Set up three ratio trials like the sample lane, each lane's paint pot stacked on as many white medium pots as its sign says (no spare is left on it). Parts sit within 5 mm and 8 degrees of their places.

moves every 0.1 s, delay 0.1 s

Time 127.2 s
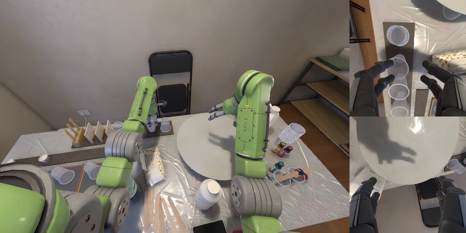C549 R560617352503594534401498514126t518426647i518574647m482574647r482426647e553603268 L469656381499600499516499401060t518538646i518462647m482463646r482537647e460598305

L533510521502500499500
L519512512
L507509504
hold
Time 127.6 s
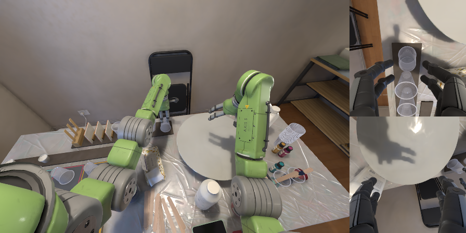C549 R560617352503594534401498514126t518426647i518574647m482574647r482426647e553603267 L483660390500600499516499401060t518538646i518462647m482463646r482537647e467594314

L499500499
hold
hold
hold
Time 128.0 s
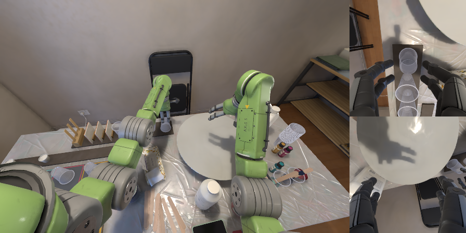C549 R560617352503594534401498514126t518426647i518574647m482574647r482426647e553603268 L484661391500600500516500401060t518538646i518462647m482463646r482537647e467594315

hold
L498499499
L498499498
hold
hold
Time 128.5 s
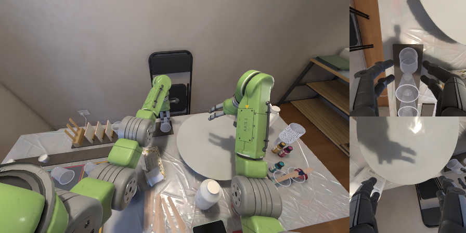C549 R560617352503594534401498514126t518426647i518574647m482574647r482426647e553603268 L484661391500600500516500401060t518538646i518462647m482463646r482537647e467594315

hold
L500503498t500494500i500506500m500505500r500494500
L500508496t500489500i500511500m500511500r500489500
L500512496t500488500i500512500m500512500r500488500
L500512497t500496500i500504500m500504500r500496500
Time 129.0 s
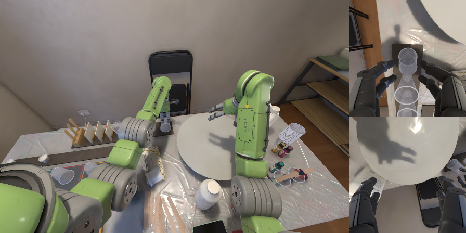C549 R560617352503594534401498514126t518426647i518574647m482574647r482426647e553603268 L484664390500600500516500401041t518528646i518471647m482472646r482528647e467596314

L500511498t500498500i500504499m500503500r500496499
L499509498t500498500i500502500r500498500
L499505499t500496500i500505500m500504500r500496500
Lt500499500i500502500m500502500r500498500
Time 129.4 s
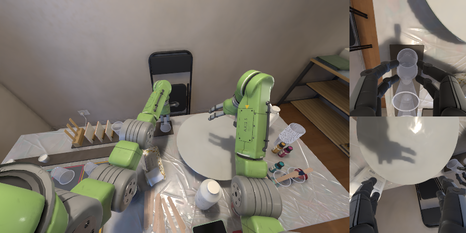C549 R560617352503594534401498514126t518426647i518574647m482574647r482426647e553603268 L484668390500600500516500401035t518525646i518474646m482474646r482525646e467597314

Lt500498499i500503499m500503499r500497499
Lt500499500i500501500m500500501r500499500
Lt500498500i500503500m500502500r500497500
L500498498
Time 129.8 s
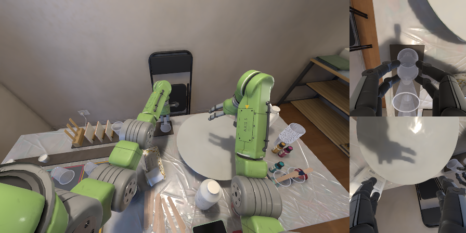C549 R560617352503594534401498514126t518426647i518574647m482574647r482426647e553603268 L484668390500600500516500401030t518523646i518477646m482476646r482523646e467598314

L500490498m500503499
L500478499
L500461499
L500448499t500498500
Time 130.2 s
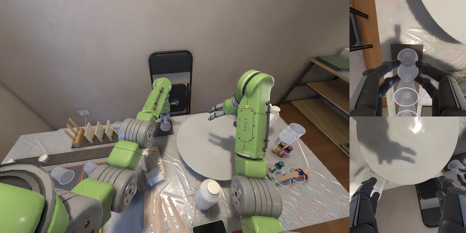C549 R560617352503594534401498514126t518426647i518574647m482574647r482426647e553603268 L484662390500600500516500401030t518523646i518477647m482477646r482523647e467596314

L499443498m500501500
L495445496r500497499
L482455489
L467466482t500499499i500503499m500502500
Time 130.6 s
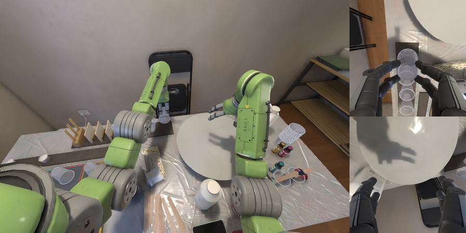C549 R560617352503594534401498514126t518426647i518574647m482574647r482426647e553603268 L482640389500600501516501401029t518522647i518477647m482476646r482522646e467585313

L454482475r500498499
L448493472
L446500471
L446502471
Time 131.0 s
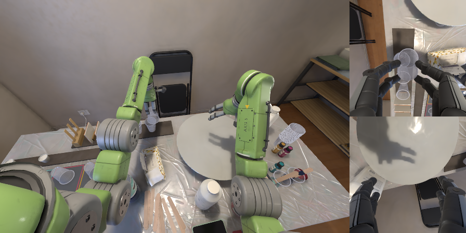C549 R560617352503594534401498514126t518426647i518574647m482574647r482426647e553603268 L462633378501600501516501401029t518523646i518478646m482477647r482522646e456585301

L446503471r500498500
L447503471
L447503470
L446503470
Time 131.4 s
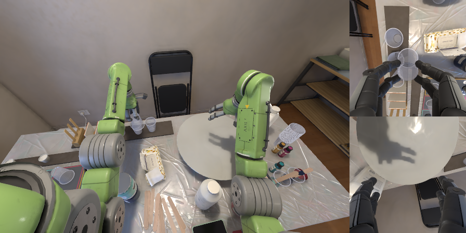C549 R560617352503594534401498514126t518426647i518574647m482574647r482426647e553603268 L440635367501600501516501401029t518523646i518478646m482477647r482523646e448588291

L446504471
L447504471
L447503471
L448503471
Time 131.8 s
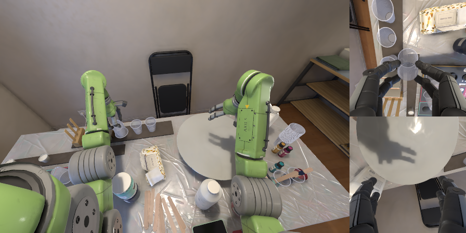C549 R560617352503594534401498514126t518426647i518574647m482574647r482426647e554603268 L420636356501600501516501401029t518523646i518478646m482477647r482523646e443594286

L448503471
L448503471
L447502471
L448502472
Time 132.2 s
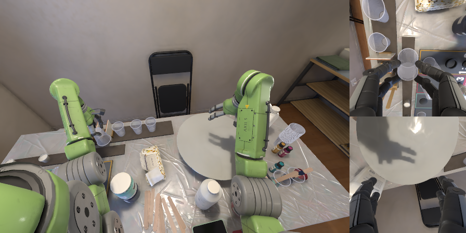C549 R560617353503594534401498514126t518426647i518574647m482574647r482426647e554603268 L399637345501600500516500401029t518523646i518478646m482477647r482523646e436597281

L448502472
L448502472
L448502471
L448502471
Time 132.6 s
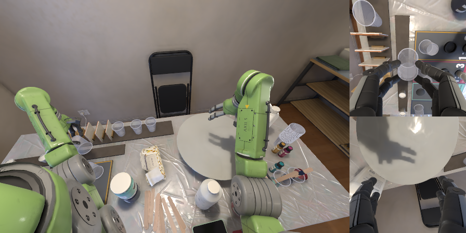C549 R561617353503594534401498514126t518426647i518574647m482574647r482426647e554603268 L377639334501600500516500401029t518523646i518478646m482477647r482523646e427598279

L449502471
L449502471
L448501472
L448501472
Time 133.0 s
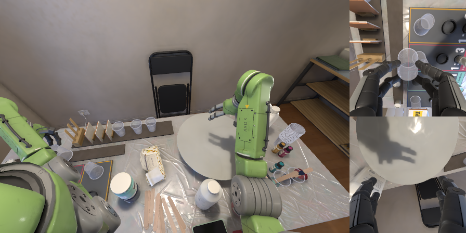C549 R561617353503594534401498514126t518426647i518574647m482574647r482426647e554603268 L352640321501600500516500401029t518523646i518478646m482477647r482523646e412598277

L448502472
L448503471
L448504472
L450508473
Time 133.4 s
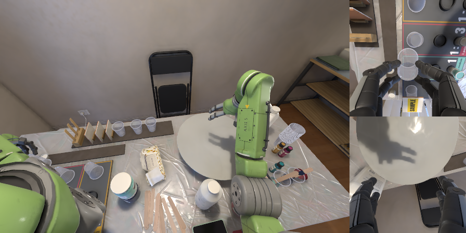C549 R561617353503594534401498514126t518426647i518574647m482574647r482426647e554603268 L331642309502600500516500401029t518523646i518478646m482477647r482523646e398595276

L455518475
L462528479
L478537488
L492540496
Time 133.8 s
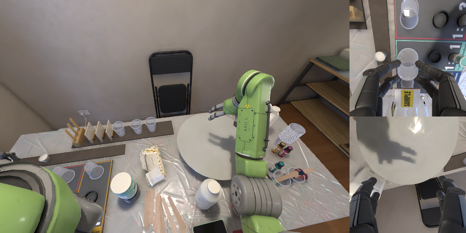C549 R561617353503594534401498514126t518426647i518574647m482574647r482426647e554603268 L315653301502600500516500401029t518523646i518478646m482477647r482523646e387595273

L500534500
L502522501
L502510501
hold
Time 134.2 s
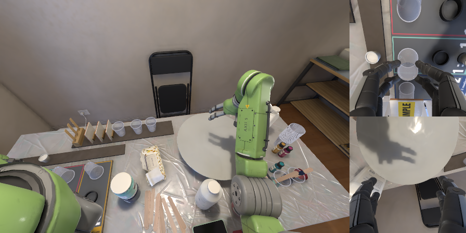C549 R561617353503594534401498514126t518426647i518574647m482574647r482426647e554603268 L315663301501600500516500401029t518523646i518478646m482477647r482523646e387600273

L500499499
hold
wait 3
L502498499
L503498499
